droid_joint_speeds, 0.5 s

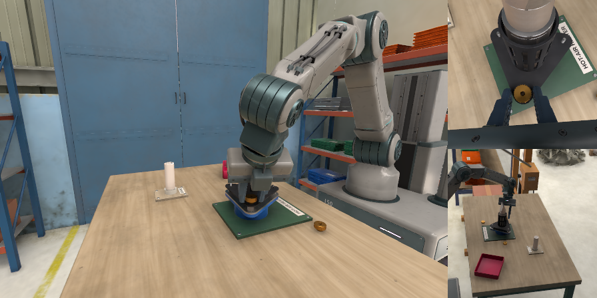R joints -15 37 3 83 -26 81 -43, 575 62 82, -18 -49 -86, -94 35 0, 29. Torso joints 404. Camera 797 420 270, -39 -90 -20, -91 40 0

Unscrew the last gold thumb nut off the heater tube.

[0.03, 0.05, -0.03, -0.09, 0.06, 0.07, 0.08, 0.73, 0.000]
